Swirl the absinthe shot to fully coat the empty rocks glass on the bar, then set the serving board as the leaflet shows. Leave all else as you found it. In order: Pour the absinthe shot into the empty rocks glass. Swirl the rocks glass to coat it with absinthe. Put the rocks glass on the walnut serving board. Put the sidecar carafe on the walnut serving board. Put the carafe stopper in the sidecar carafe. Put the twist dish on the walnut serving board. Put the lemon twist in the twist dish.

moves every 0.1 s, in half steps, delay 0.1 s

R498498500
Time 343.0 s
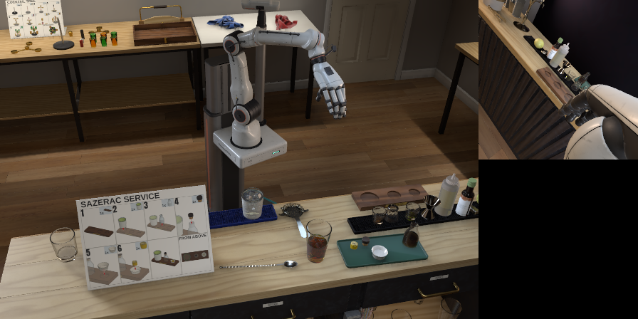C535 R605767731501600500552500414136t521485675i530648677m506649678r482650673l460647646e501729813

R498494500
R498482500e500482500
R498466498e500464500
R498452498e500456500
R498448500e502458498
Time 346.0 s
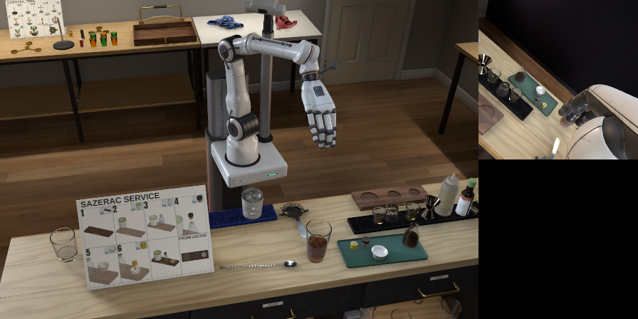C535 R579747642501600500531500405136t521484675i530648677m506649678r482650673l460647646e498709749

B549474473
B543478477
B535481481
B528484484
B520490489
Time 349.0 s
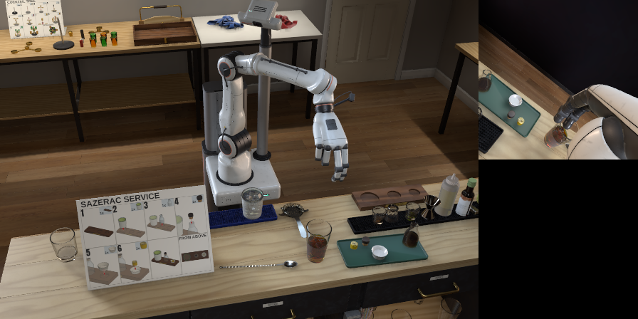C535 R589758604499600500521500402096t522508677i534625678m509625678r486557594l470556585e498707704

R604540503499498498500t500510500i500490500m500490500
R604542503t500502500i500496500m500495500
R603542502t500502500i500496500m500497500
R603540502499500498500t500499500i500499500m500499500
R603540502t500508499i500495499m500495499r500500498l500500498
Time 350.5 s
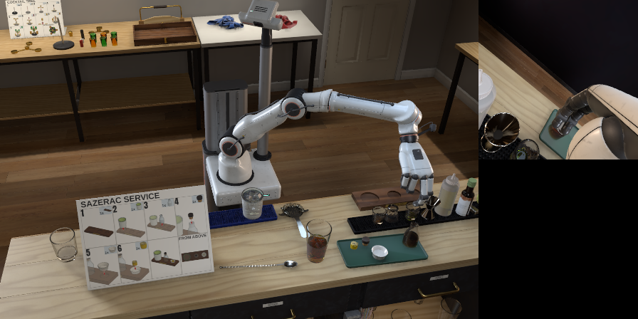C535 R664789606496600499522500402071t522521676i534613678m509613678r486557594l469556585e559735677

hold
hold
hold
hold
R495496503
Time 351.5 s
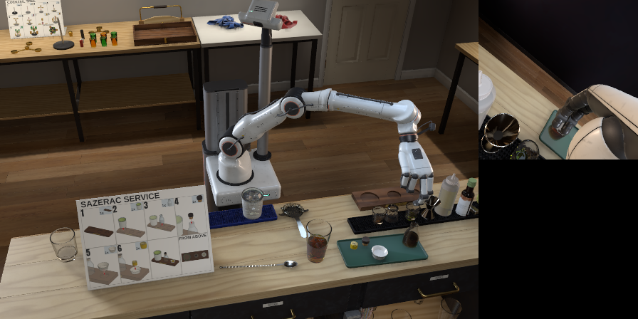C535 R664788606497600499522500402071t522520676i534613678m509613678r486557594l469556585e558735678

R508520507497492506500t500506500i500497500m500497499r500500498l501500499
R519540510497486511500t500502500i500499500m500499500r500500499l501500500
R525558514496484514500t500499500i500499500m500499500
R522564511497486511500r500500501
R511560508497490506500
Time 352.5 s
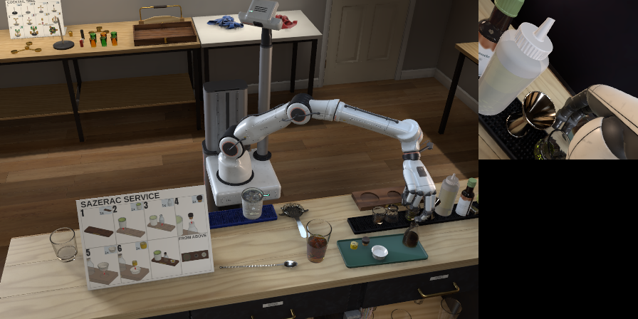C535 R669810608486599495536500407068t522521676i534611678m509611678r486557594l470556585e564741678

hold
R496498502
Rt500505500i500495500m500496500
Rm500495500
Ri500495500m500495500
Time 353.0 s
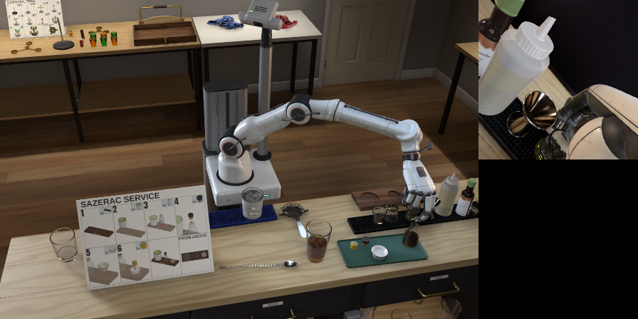C535 R669810608486599495536500407064t522523676i534609678m509609678r486557594l470556585e564741678

Rt500504500i500495500m500495500
Rt500504500i500495500m500495500
Ri500495500m500495500
Rt500504500i500495500m500495500
Rt500504500i500495500m500495500
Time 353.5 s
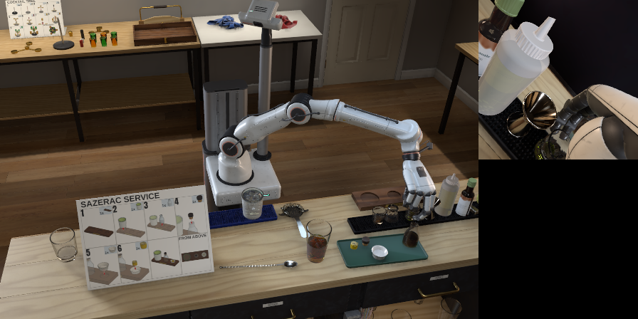C535 R669810608486599495536500407051t522529677i534601678m509601678r486557594l470556585e564741678

Ri500495500m500495500
Rt499504500i500495500m500495500
Rt499499500i500495500m500495500
Rt500502500i500499500m500499500
Rt501508499i499497499m500498499r500500498l500500498
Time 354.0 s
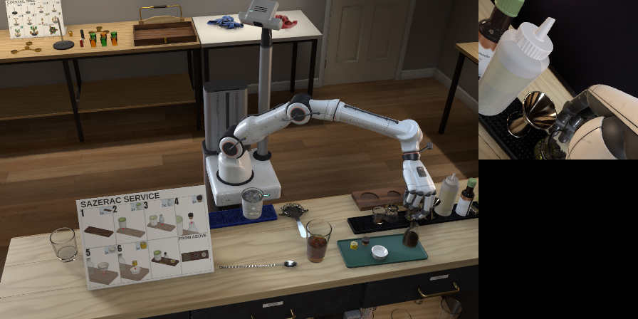C535 R669810608486599495536500407043t521531677i534595678m509595678r486557594l470556585e564741678

Rt501515497i499496498m500496498r500500496l500500496
Rt501517496i499494498m500494497r500500496l501500496
Ri499492498m500492497r500500496l501501496
Ri499491498r500500496l501501496
Rm500492498r500500496
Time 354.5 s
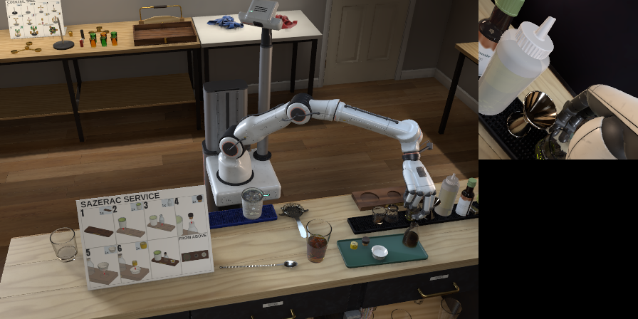C535 R669810608486599495536500407040t522534676i534595678m509595678r486557589l470556580e564741678

Rr500501496l500501497
Rr500501496l500501497
hold
Rr499501496l500501497
hold
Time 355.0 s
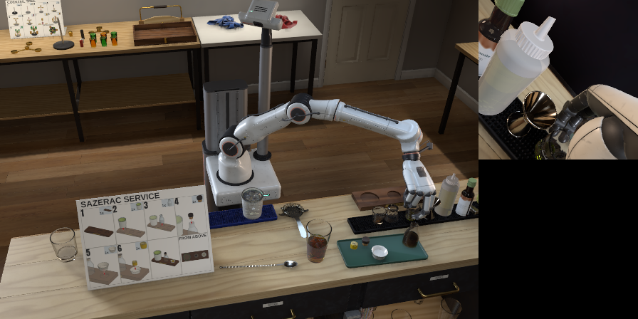C535 R669810608486599495536500407039t522534676i534594678m509595678r486558583l470558575e564741678

hold
R496476502t501515497r500502498l500501499
R496452500
R487422498499502498500
R474408494r499502499
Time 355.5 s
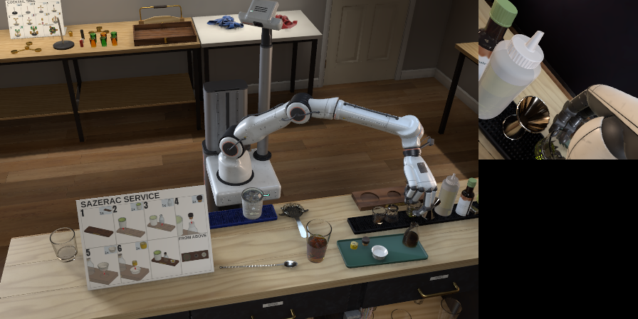C535 R668804608486599495535500406039t522534676i534594678m509595678r486560580l469559573e564741678

R445408482499504498500
R416424470499506498500
R397436464499508498500
R391440465499508498500
R392446467499508498500
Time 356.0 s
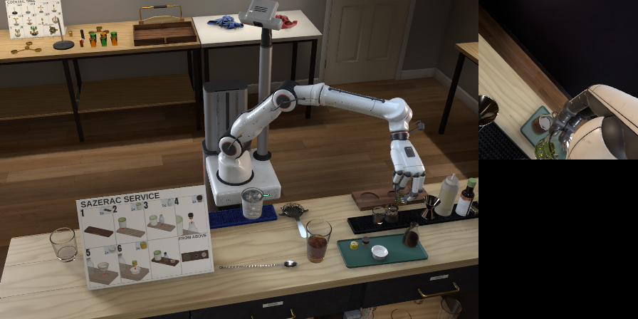C535 R649783601489599494531498405039t522534676i534594678m509595678r485561579l469560572e550728679

R391450465499508498500
R388454465497508499500
R388456465497508499500
R386458466500510500500
R385458467500510500500
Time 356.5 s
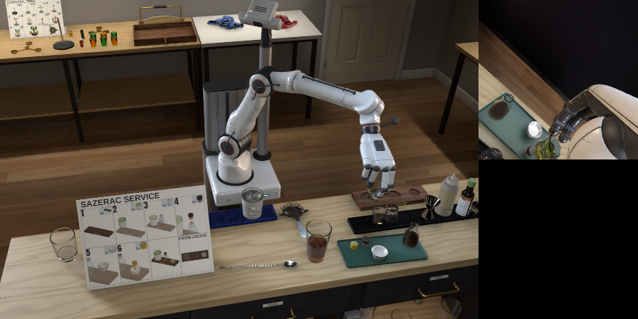C535 R620770591491599493524496403039t522534676i534594678m509595678r485561579l469560572e529715683

R385460467498510501500
R384462465497510499500
R385464464497510499500
R385464464498510501500
R385462464498510501500
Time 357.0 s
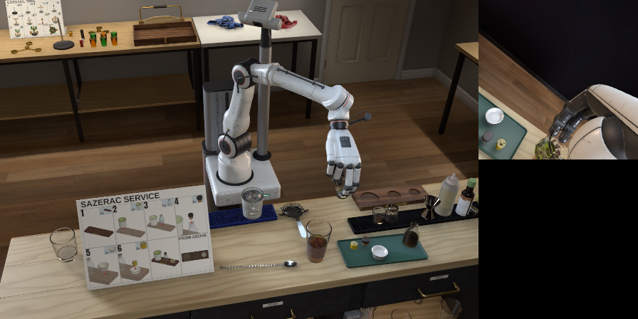C535 R589761581493599493515494401039t522534676i534594678m509595678r485561579l469560572e512709690

R386464466499510498500
R384464465499512498500
R385464464498512501500t502515497
R385466464498512501500
R386466466497512499500
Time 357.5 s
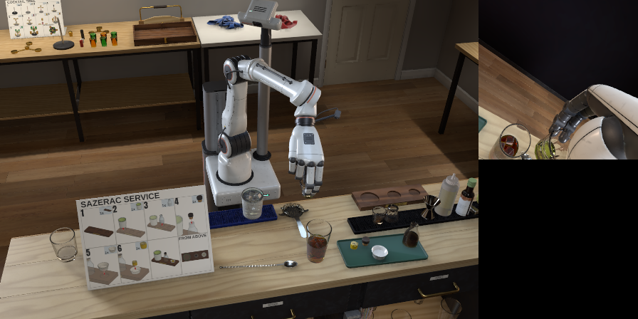C535 R555750570494600493504493400039t522534676i534594678m509595678r485561579l469560572e503708696

R383466467497512499500
R384464469497512499500
R382466470497512499500
R383468472496512502500
R382468475496512502500
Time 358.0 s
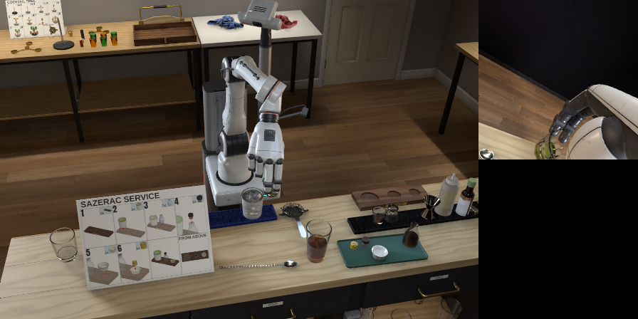C535 R527742562496600492494491401039t522534676i534594678m509595678r485561579l469560572e501708697

R381470477497512499500
R380472483497512499500
R379474485497512499500
R380476492497510499500
R378478497497508499500
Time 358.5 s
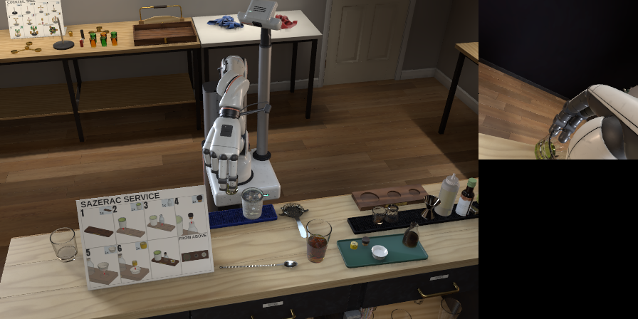C535 R494735556497599490483490402039t522534676i534594678m509595678r485561579l469560572e499708694

R378478506496508500500
R377482511496508500500
R379486519497506499500
R379490524497504499500
R380494530497504499500
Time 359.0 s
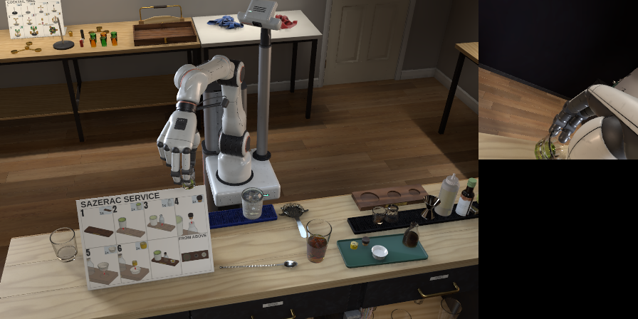C535 R461730558499599488478488403039t522534676i534594678m509595678r485561579l469560572e495708690

R381498536497504499500
R385502539497502499500
R385504543497500499500
R385510543499500498500
R386514545499500498500
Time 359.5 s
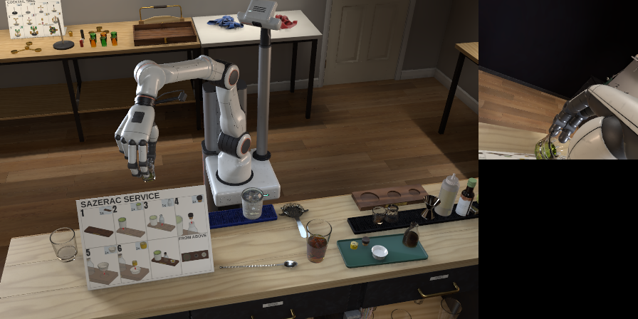C535 R428731568500599485477485404039t522534676i534594678m509595678r485561579l469560572e489709688

R388518544499500498500
R389520543499502498500
R389526539498502496500
R387530538
R386536534499500498500
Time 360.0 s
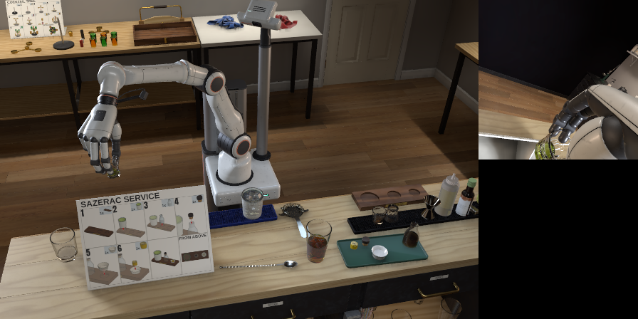C535 R397737579503599483476484404039t522534676i534594678m509595678r485561579l469560572e476713683

R391540529497502499500
R390550520496502497500
R396556510
R405572492498502496500
R424580473
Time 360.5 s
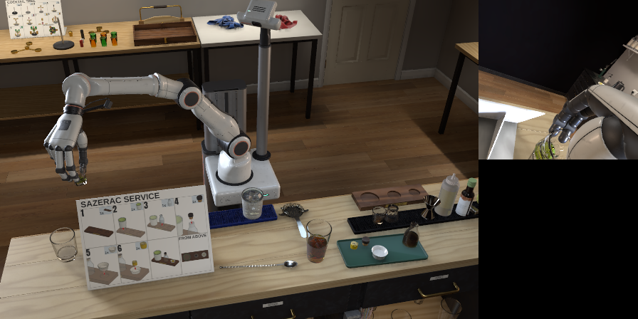C535 R366750584506598481475483405039t522534676i534594678m509595678r485561579l469560572e454724677

R451590451497500499500
R479590436497498499500
R506582426497498499500
R523572424497498499500
R530552437
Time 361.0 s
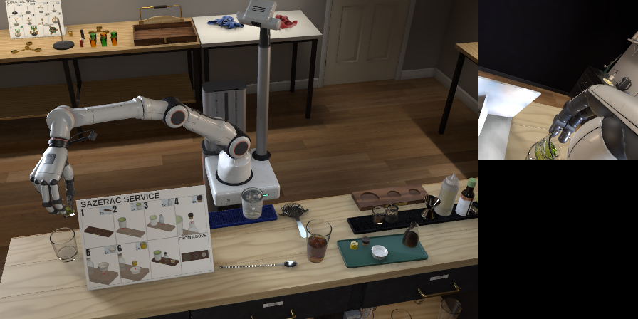C535 R358774569510597480476483404039t522534676i534594678m509595678r485561579l469560572e441739668

R526536452
R518514474
R510502493498500501500
hold
hold
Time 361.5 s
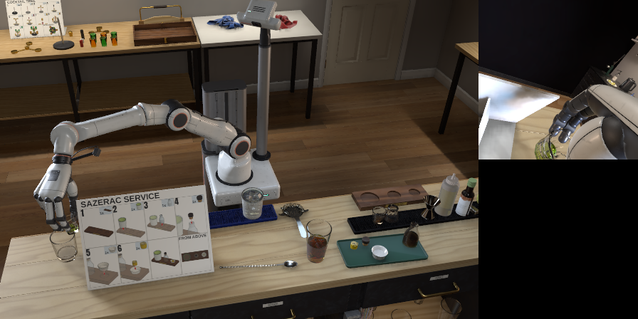C535 R362781560510597480477482404039t522534676i534594678m509595678r485561579l469560572e442740664

hold
hold
R505498502
R508498502t500515497i499493499m500492497
hold
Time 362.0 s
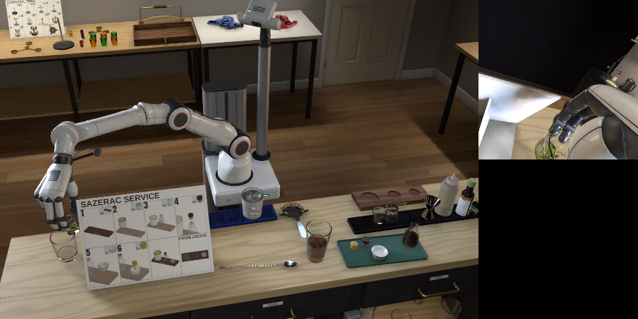C535 R362782560510597479477482404039t522534676i534594678m509595678r485561579l469560572e443739664

hold
hold
hold
hold
hold
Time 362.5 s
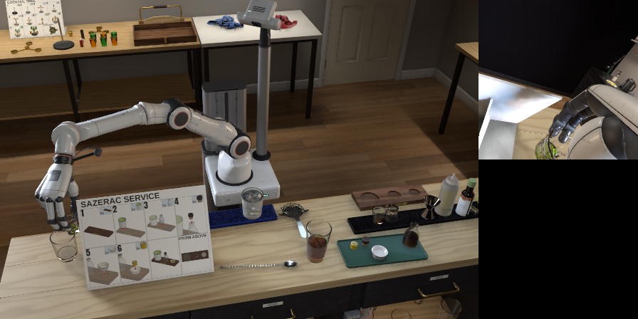C535 R363782560510597479477482404039t522534676i534594678m509594678r485561579l469560572e443739664

hold
hold
R494500494487500489500
R484502488477500478500
R478506496474500473500
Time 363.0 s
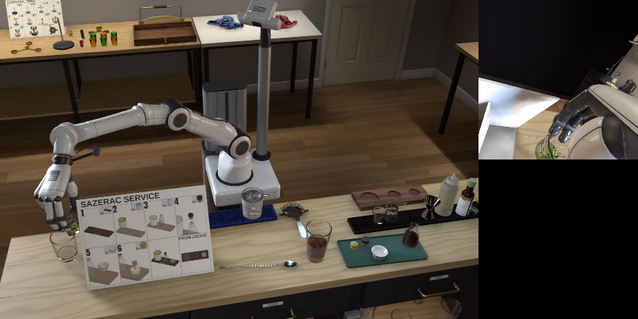C535 R362782558515595474476478406039t522534676i534594678m509594678r485561579l469560572e442740664

R481504503471500472500
R484504508472502474500
R485504510472502474500
R487508509472500474500
R489510506474500473500
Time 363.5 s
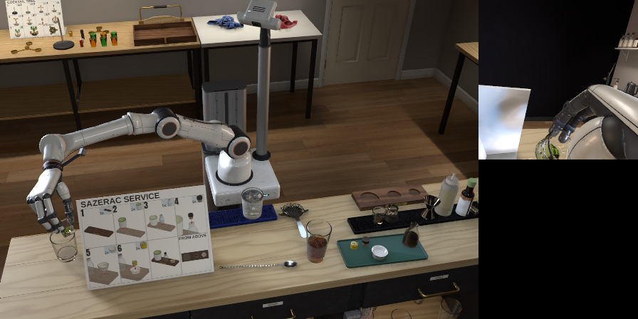C535 R358782558537580452468462413039t522534676i534594678m509594678r485561579l469560572e432751667

R495510503474500473500
R495510503476500477500
R495510503479502477500
R495510503480502479500
R496508502481500481500
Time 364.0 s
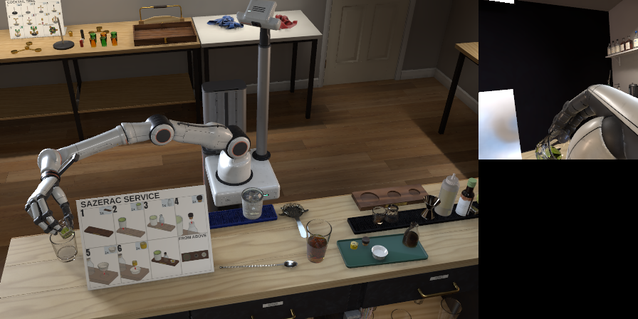C535 R356784558552557437458452423039t522534676i534594678m509594678r485561579l469560572e426759668

R496508502482500483500
R497506504483500484500
R498504505484500483500
R497502506483500482500
R497502506484500483500
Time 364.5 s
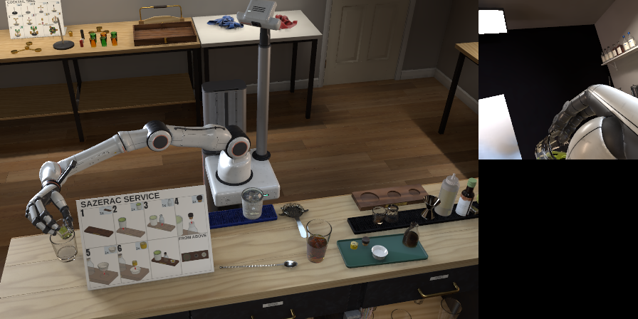C535 R355785558560538429451448431039t522534676i534594678m509594677r485561579l469560572e423766668

R498504505484500483500
R498504505483500484500
R498504505482500483500
R497504506480500479500t502515497
R498506505479500477500
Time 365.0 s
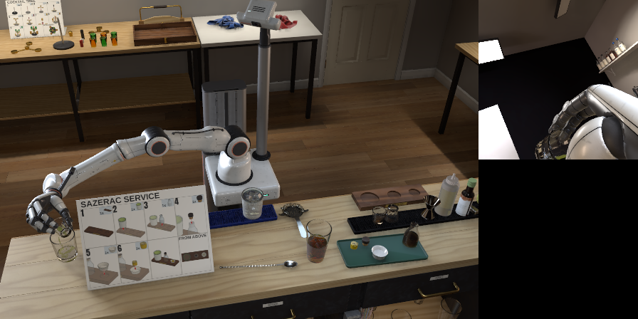C535 R353785559564516425442446439039t522534676i534594678m509594677r485561579l469560572e421773668

R498506505480500479500
R500502504486500487500
hold
hold
hold
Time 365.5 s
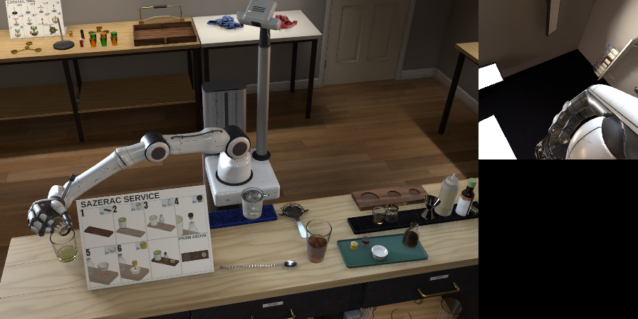C535 R352786560565498424435446446039t522534676i534594678m509594677r485561579l469560572e420778666

hold
hold
hold
hold
hold
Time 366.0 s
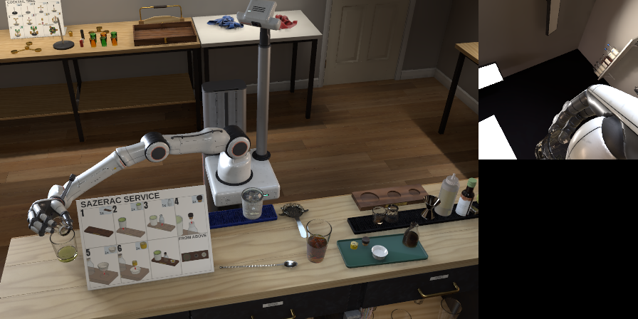C535 R352786560565499424435446446039t522534676i534594678m509594677r485561579l469560572e420778666

hold
hold
hold
R506492499511500512500
R509486500523500522500
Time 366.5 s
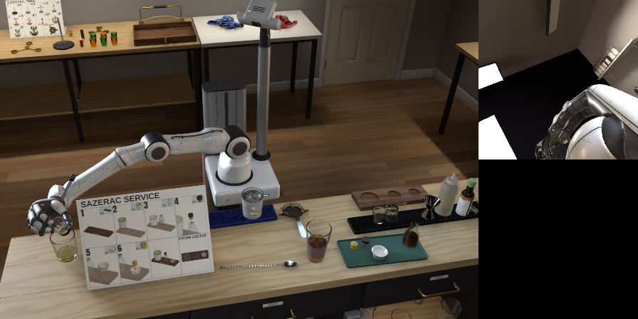C535 R353786560565500424436446445039t522534676i534594678m509594677r485561579l469560572e420778666

R514474513528498523500
R517472527533498519500
R525456546534496513500
R532442560534496509500
R542432566535496506500
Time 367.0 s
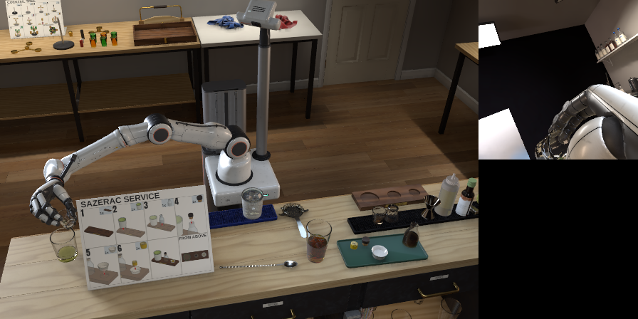C535 R357780567564531430445454430039t522534676i534594678m509594677r485561579l469560572e424760672

R552428563536494508500
R559424559537494510500
R565422554539494509500
R572422545540496511500
R579426537540496511500
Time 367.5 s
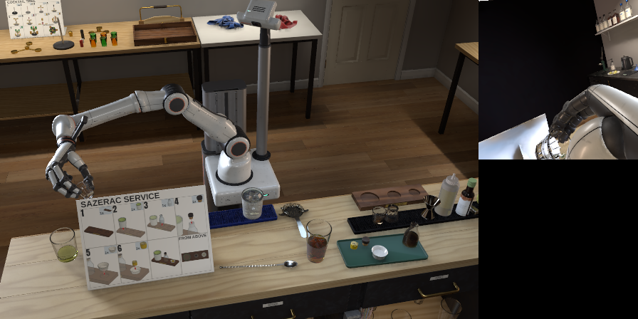C535 R372762583562556445449477417039t522534676i534594678m509594677r485561579l469560572e441733682

R586430533537496510500
R589436527537496510500
R594442518538496511500
R600448512538496511500
R601456507538498511500
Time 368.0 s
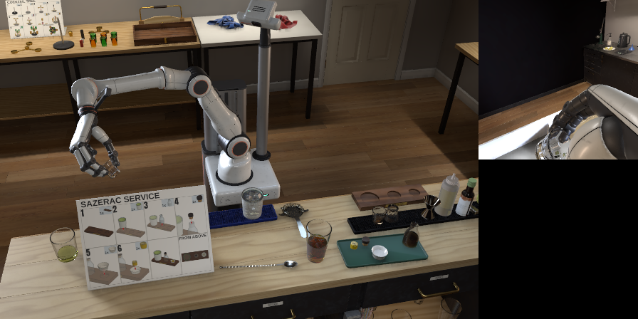C535 R396747592556577469450501413039t522534676i534594678m509594677r485561579l469560572e463717686

R606464502538500511500
R607472497536502512500
R610476493535506511500
R606480491535510511500
R604486490535512511500
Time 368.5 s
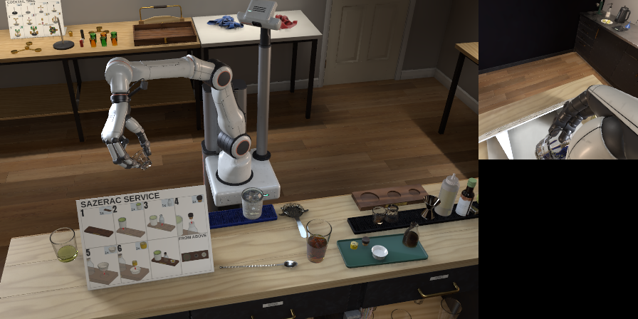C535 R423740594546588494444524421039t522534676i534594678m509594677r485561579l469560572e482710690

R601488489532514508500
R596490489531518506500
R587492490528520505500
R580494489525522505500
R566494492522520502500
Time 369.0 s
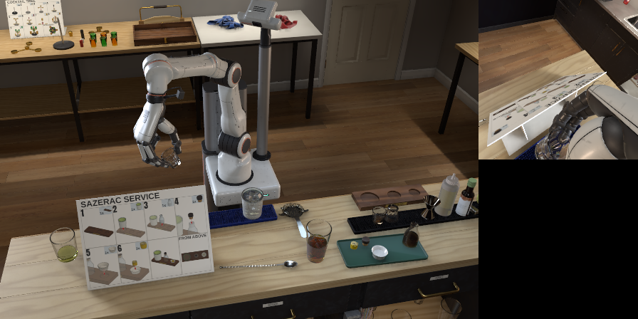C535 R448738593540591511429539441039t522534676i534594678m509594677r485561579l469560572e491709690

R551498493519516501500
R529498496511510499500t500515497i499492498m499493498
hold
hold
hold
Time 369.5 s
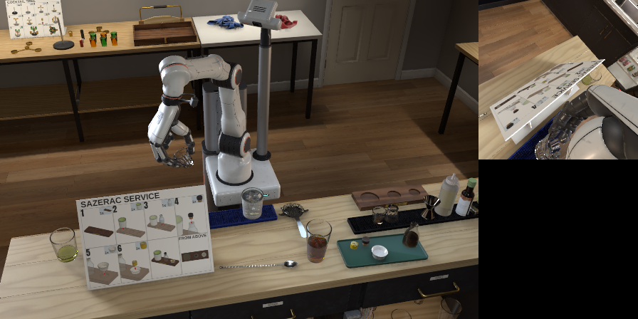C535 R457737592540590516423543454039t522534676i534594678m508594678r485561579l469560572e492709687

hold
R501500502502500499500
hold
hold
hold
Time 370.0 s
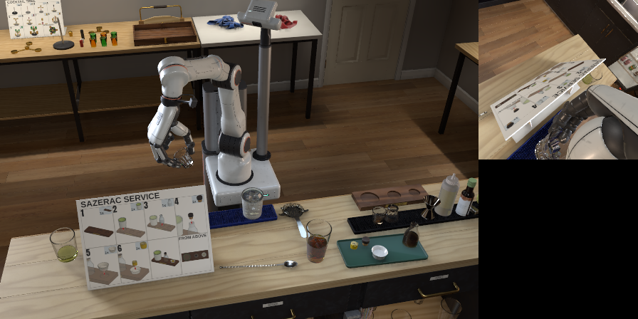C535 R457738592541590517423544454039t522534676i534594678m508594678r485561579l469560572e492709686

R528500494498494501500
R559500487496490502500
R588500482496488505500
R602502482496484505500
R611506484495482503500
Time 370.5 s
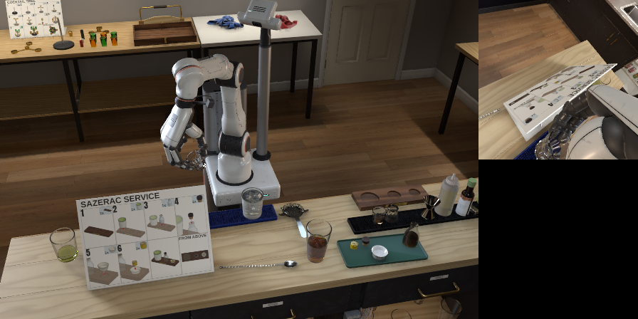C535 R471738589537591519426541447039t522534676i534594678m508594678r485561579l469560572e495709688

R612508485493482504500
R615512491493480504500
R618516496493480504500
R615518499493480504500
R613520503492480502500
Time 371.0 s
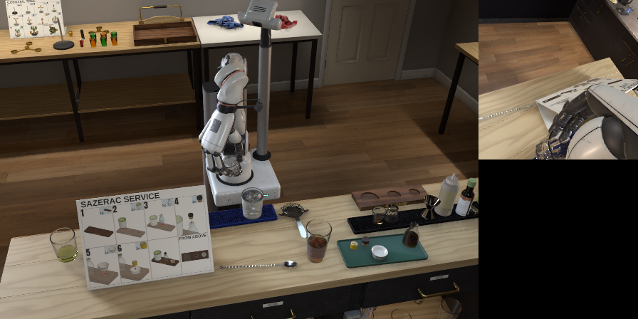C535 R502742586529594520435535432039t522534676i534594678m508594678r485561579l469560572e499708695

R615522507492480502500
R612524510492480502500
R611526513494478501500
R610528516494478501500
R611528517493478504500
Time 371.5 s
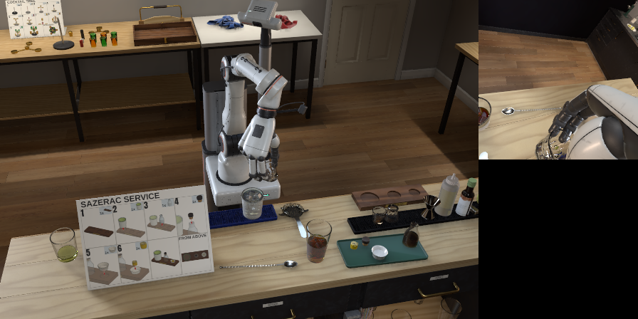C535 R533749588520596520449528419039t522534676i534594678m508594678r485561579l469560572e500707699

R611530520493480504500
R611530520494480501500
R609530521494478501500
R609528521494478501500
R609528521494478501500
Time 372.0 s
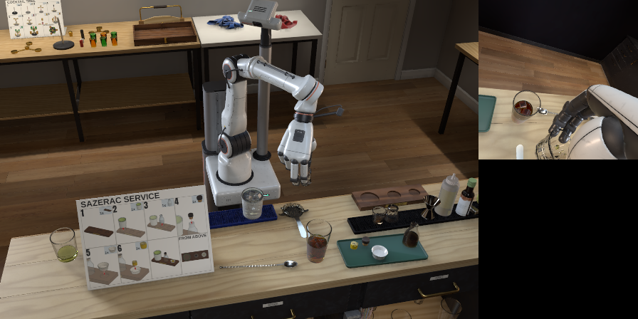C535 R563758593511598517465520408039t522534676i534594678m508594678r485561579l469560572e503708697

R609528521494478501500
R612528522495478503500
R611526520495478503500
R611526520494480501500
R610528518494480501500
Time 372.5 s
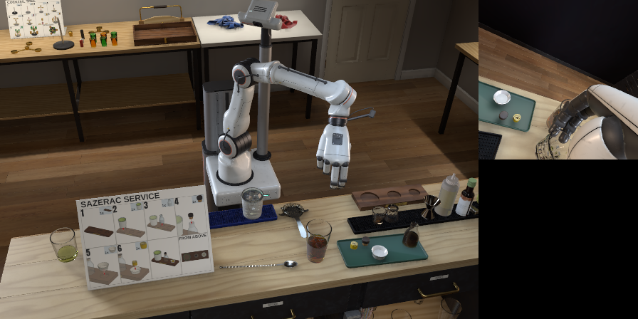C535 R594766599503599513484514402039t522534676i534594678m508594678r485561579l469560572e512709691

R610528518494478501500
R609530517495478503500
R609530517495478503500
R609534517494478501500
R609536517494478501500
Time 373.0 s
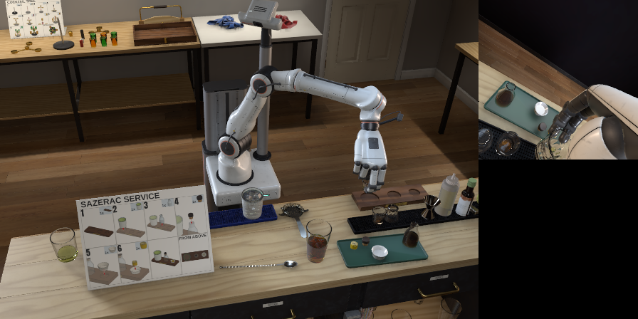C535 R624774603496600508504508400039t522534676i534594678m508594678r485561579l469560572e529715684

R606538516492478502500
R605540514492478502500
R604544512494478501500
R603550511494478501500
R596556510494480501500
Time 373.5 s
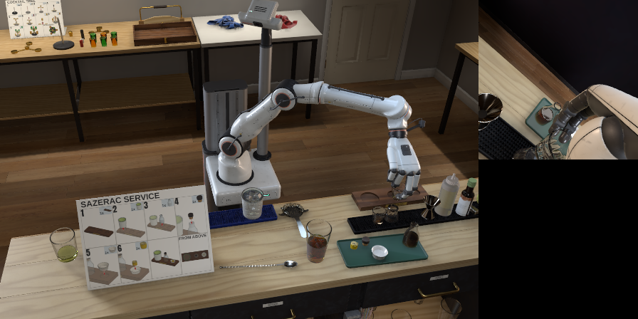C535 R654786607490600501524503403039t522534676i534594678m508594678r485561579l469560572e550727680

R583560508494482501500
R552566504496486500500
R523570501
R504556500
R497542499
